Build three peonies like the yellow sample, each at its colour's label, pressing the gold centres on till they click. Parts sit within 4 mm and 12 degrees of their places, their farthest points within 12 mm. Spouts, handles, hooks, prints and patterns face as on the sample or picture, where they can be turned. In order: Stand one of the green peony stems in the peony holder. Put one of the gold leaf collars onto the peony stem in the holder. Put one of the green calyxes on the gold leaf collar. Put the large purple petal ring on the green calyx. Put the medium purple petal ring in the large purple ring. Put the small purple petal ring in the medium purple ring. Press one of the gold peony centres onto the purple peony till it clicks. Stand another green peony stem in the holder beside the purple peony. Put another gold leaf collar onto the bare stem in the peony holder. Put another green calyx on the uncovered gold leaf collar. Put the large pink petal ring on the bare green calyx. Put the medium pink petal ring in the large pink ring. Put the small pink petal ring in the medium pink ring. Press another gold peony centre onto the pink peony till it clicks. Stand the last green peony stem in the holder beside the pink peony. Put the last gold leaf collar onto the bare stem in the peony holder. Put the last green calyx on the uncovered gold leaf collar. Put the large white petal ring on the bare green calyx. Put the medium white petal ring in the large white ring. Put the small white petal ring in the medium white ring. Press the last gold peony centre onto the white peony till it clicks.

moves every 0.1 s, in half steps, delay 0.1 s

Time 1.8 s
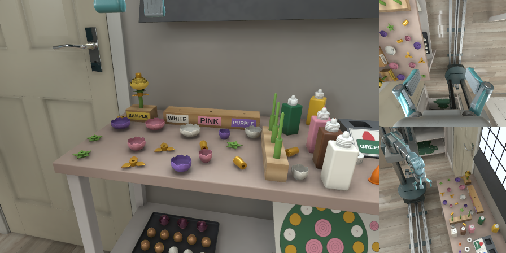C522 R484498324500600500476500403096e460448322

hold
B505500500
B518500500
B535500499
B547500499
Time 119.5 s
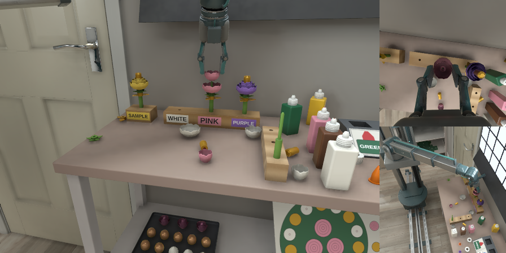C522 R515529424502594534600500494042e493478392

R500538500
R500526500
R500516500
hold
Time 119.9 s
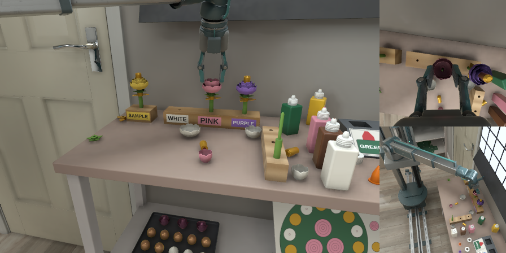C522 R515534424502594534600500494042e493482392

hold
R500502500
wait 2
R500500500500500500510
hold
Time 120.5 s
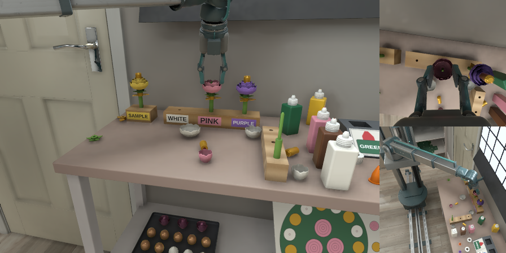C522 R515534424502594534600500494042e493482392

hold
hold
R499496493
R498488480
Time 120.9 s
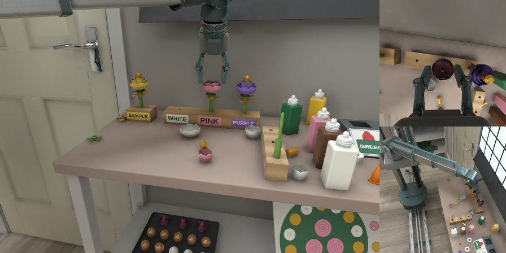C522 R515534424502594534600500494052e493482392

R494484454500498500500
R491488423500490500500
R487500397500482500500
R482518380500476500500
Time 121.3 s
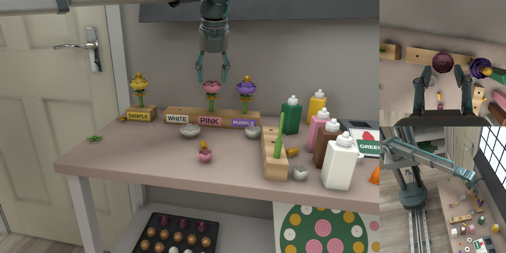C522 R515532416501594534600500496052e492481383

R480534374500472500500
R479546372500468500500
R480552374500466500488
R480554374500466500500
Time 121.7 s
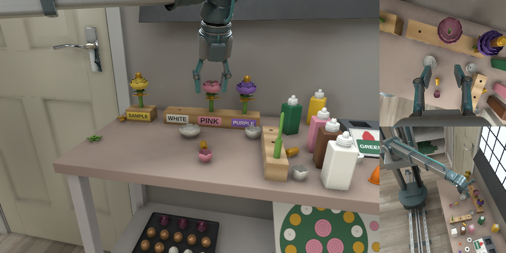C522 R512537397496594534599500512052e491486365

R480552377500468500500
R481550384500470500500
R484544400498472501500
R488534420498478501500
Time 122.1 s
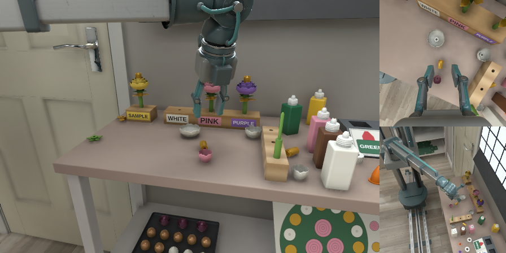C522 R509546378490594533596500529040e490493350

R491524444498486501500
R495514467500492500500
R497508484
R499502493499498498500
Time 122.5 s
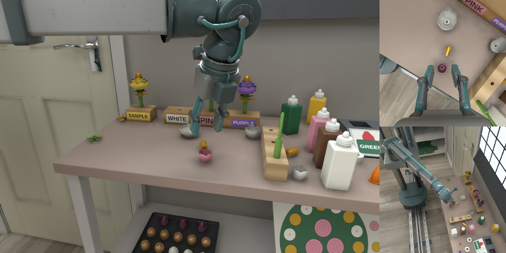C522 R507549369487594532593500537040e490496344

hold
hold
R500500500
hold
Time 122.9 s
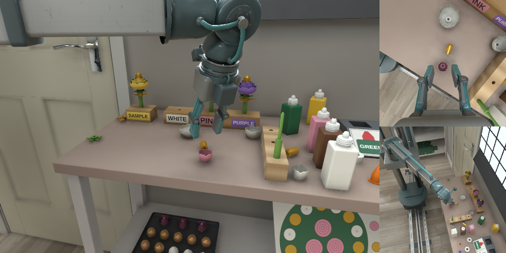C522 R507550368488594532593500537040e490496344

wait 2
R500518500
R500538500
R500556500
R500562500
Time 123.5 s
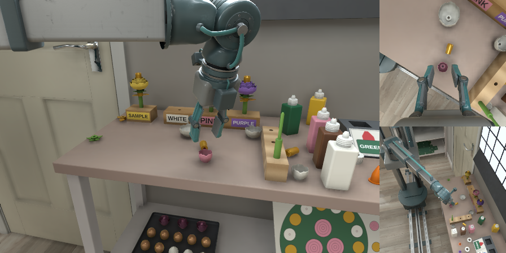C522 R507554368488594532593500537040e490500344

R500552500
R500534500
hold
hold
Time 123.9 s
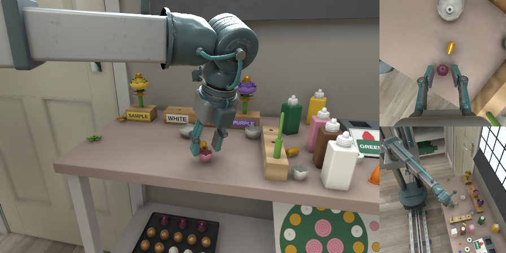C522 R507561368487594532593500537040e490505344

R500502500
hold
hold
R500500500500500500483
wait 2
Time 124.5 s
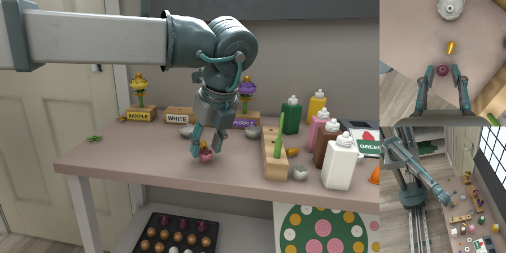C522 R507561368488594532593500537038e490506344

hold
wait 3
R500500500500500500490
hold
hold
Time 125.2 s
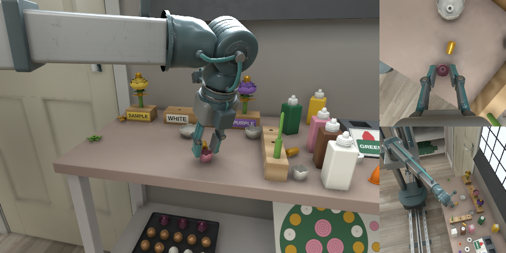C522 R507561368488594532593500537030e490506344

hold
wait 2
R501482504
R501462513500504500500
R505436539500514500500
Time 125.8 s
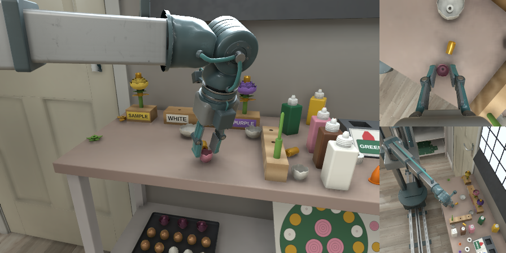C522 R507560369488594532593500537030e490504344

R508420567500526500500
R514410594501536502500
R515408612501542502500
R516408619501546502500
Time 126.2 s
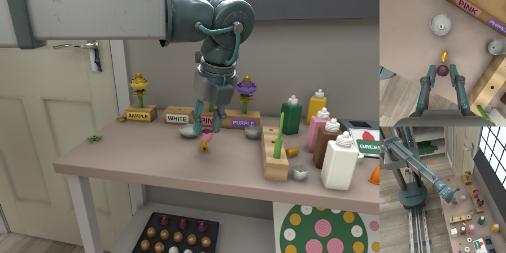C522 R509548379492594533597500524031e489492354

R516412624500546500500
R516414627500546500500
R517420629502544499500
R520432632502540499500
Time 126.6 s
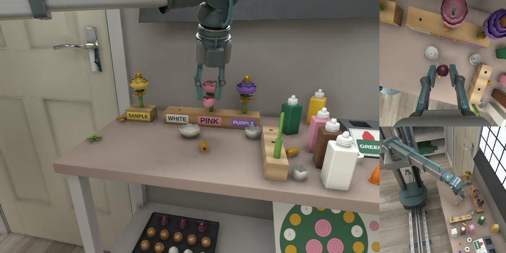C522 R511534398500594534600500499030e488481371

R520448632502532499500
R519468616500522500500
R515486593
R512496562501506502500
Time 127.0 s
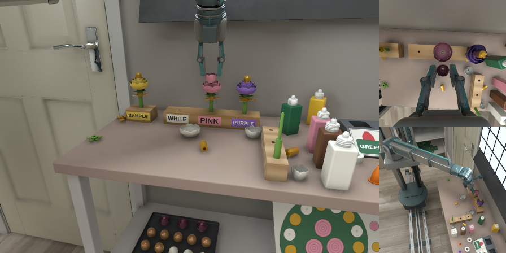C522 R514526418506594533598500483030e489475388

R506500537
hold
hold
hold
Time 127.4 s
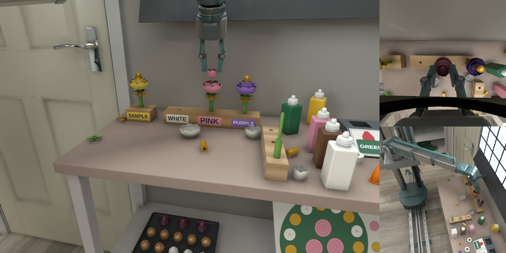C522 R515526424506594534598501481030e490475392

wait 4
R502508499
R502518499
R502530499
R500538500
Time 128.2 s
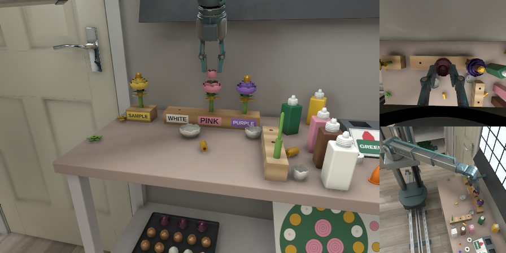C522 R515527424506594534598501481030e490477392

R499534498
R499524498
R500512500
hold
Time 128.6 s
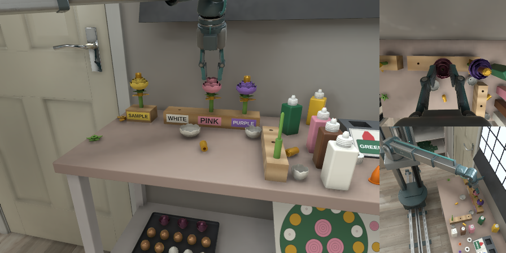C522 R515532424506594534598501481030e490481392

hold
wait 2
R500500500499500498510
hold
hold
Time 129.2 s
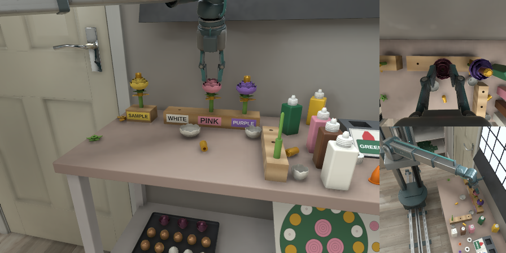C522 R515533424506594534598500481030e490481392

hold
hold
hold
R498496494
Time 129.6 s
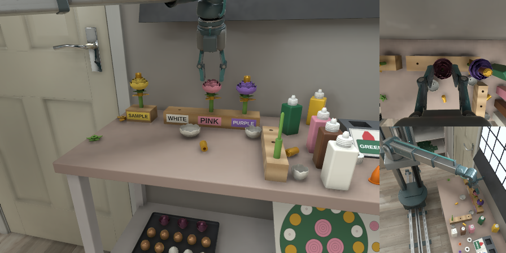C522 R515533424507594533598500481040e490481393

R495486483
R491486460496498501500
R486494432486494502500
R481514415474490504500
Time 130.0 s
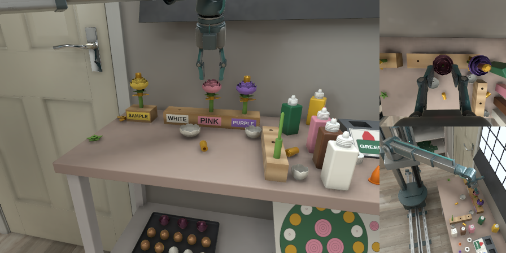C522 R514531419506595531598500482040e489479389

R479534412466486506500
R480550416460484506500
R481558421457484506500
R482562425456484504487
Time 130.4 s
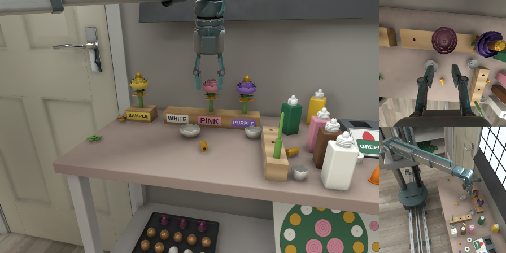C522 R511537405502599513599500490040e488482386

R482564425456482504500
R483564429457482503500
R485562431457484500500
R486556438463486500500
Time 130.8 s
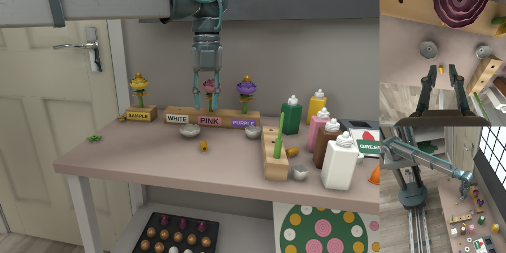C522 R509547394500599490600500499027e487491388

R488542450469488501500
R492530464479492500500
R494518478486494499500
R498510489
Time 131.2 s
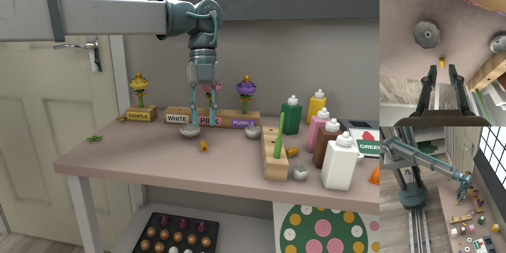C522 R507553387501597476600500505027e485497389

hold
hold
hold
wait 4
R500518500
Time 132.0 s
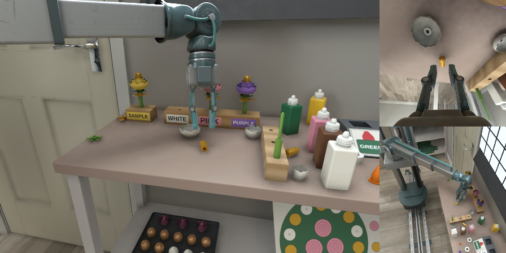C522 R507554387502597474600500505027e484498389

R498536501
R498556501
R498562501
R500550500
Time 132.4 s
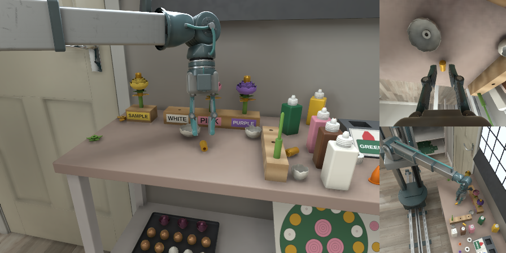C522 R507561387501597474600500505027e484504389

R500534500
hold
hold
hold
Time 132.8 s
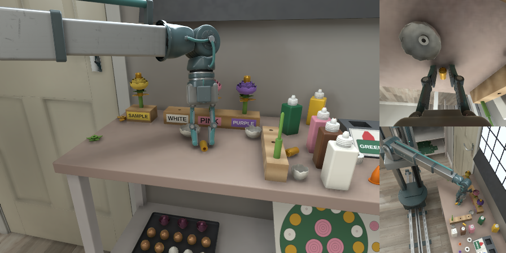C522 R507565387501597474600500505027e484508389

hold
R500500500500498500483
hold
hold
hold
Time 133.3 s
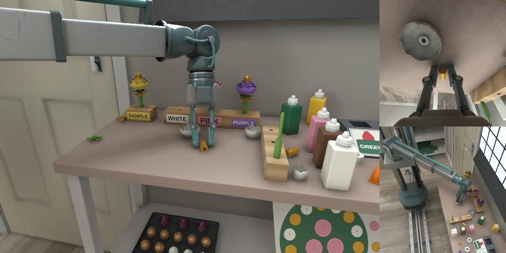C522 R507565387502597474600500506018e484508389

hold
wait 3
R501482502503500500500
R501462504507502502500
R503432513523502501500
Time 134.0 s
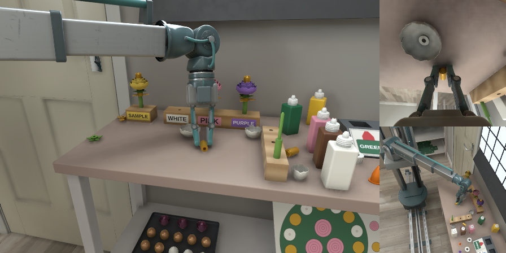C522 R507564387502597475600500506018e484506389

R504408523541502501500
R506392532559500504500
R509384540572500503500
R510384545578500504500
